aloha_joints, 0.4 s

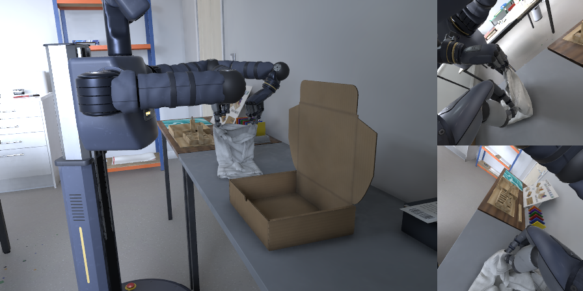R joints 90 -16 -87 85 86 -56 5, 315 295 176, 0 0 -100, -11 99 0, 0, tips 13 41 123, 16 54 124, 7 45 63, -10 43 56, -22 42 51. L joints 98 52 -99 81 124 -111 -127, 466 321 176, 0 0 -100, 94 34 0, 0, tips 16 -41 123, 17 -55 124, 7 -45 63, -11 -43 56, -22 -42 51. Torso joints 636. Base. Camera 419 -1044 433, -7 96 -25, 100 7 -4
[1.702, 0.909, -1.729, 1.413, 2.163, -1.944, -2.217, 0.00, 0.016, -0.041, 0.123, 0.017, -0.055, 0.124, 0.007, -0.045, 0.063, -0.011, -0.043, 0.056, -0.022, -0.042, 0.051, 1.564, -0.281, -1.521, 1.481, 1.507, -0.979, 0.093, 0.00, 0.013, 0.041, 0.123, 0.016, 0.054, 0.124, 0.007, 0.045, 0.063, -0.010, 0.043, 0.056, -0.022, 0.042, 0.051, 0.636, 0.000, 0.000, 0.000]

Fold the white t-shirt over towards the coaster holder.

[1.704, 0.928, -1.726, 1.412, 2.155, -1.960, -2.231, 0.00, 0.018, -0.061, 0.114, 0.020, -0.033, 0.114, 0.007, -0.044, 0.063, -0.011, -0.043, 0.056, -0.022, -0.042, 0.051, 1.554, -0.314, -1.506, 1.426, 1.547, -0.993, 0.003, 0.00, 0.019, 0.071, 0.108, 0.023, 0.027, 0.109, 0.007, 0.045, 0.063, -0.010, 0.043, 0.056, -0.022, 0.042, 0.051, 0.637, 0.000, 0.000, 0.000]
